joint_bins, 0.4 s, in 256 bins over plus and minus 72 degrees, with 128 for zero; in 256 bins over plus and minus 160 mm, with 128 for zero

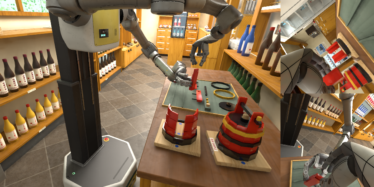R joints 93 15 -77 68 129 -81 -82, 574 137 1065, 2 -2 -100, -85 53 -3, 21, tips 15 32 134, 26 69 136, 7 69 135, -11 43 71. L joints 10 47 -42 98 -24 34 -28, 563 141 950, 85 -53 -1, 53 85 0, 26, tips 15 -29 134, 25 -72 135, 7 -71 135, -11 -46 60. Torso joints 803. Base. Camera 642 -734 1267, -36 83 -43, 91 42 4

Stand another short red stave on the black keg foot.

128 128 128 128 128 128 128 52 128 128 128 128 128 128 128 128 128 128 128 128 128 128 128 128 128 128 128 27 128 128 128 128 128 128 128 128 128 128 128 128 128 128 128 128
